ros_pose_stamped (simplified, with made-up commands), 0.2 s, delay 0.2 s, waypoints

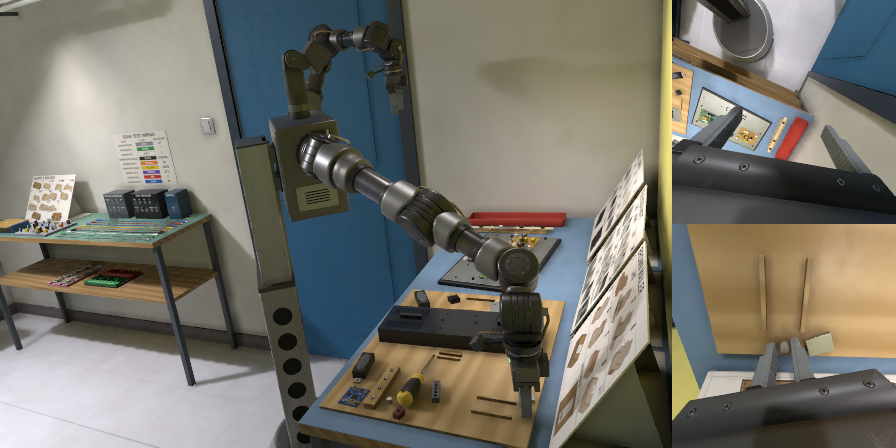R 324 -824 25, 0 0 -100, 38 93 0, 20. L 430 289 510, 0 0 -100, 44 90 0, 110. Base. Camera -96 -1688 738, 11 95 -30, 98 -16 -15
right_pose: {position: {x: 0.3236, y: -0.8238, z: 0.0250}, orientation: {x: -0.192, y: -0.981, z: -0.002, w: 0.000}}
right_gripper: {position: 0.0198}
left_pose: {position: {x: 0.4304, y: 0.2887, z: 0.5098}, orientation: {x: -0.225, y: -0.974, z: -0.001, w: 0.001}}
left_gripper: {position: 0.1100}
base: {forward: 0.0000, left: 0.0000, turn_left: 0.000}

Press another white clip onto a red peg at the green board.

right_pose: {position: {x: 0.3232, y: -0.8244, z: 0.0236}, orientation: {x: -0.189, y: -0.982, z: -0.001, w: -0.002}}
right_gripper: {position: 0.0000}
left_pose: {position: {x: 0.4304, y: 0.2892, z: 0.5097}, orientation: {x: -0.225, y: -0.974, z: -0.001, w: 0.001}}
base: {forward: 0.0000, left: 0.0000, turn_left: -0.001}
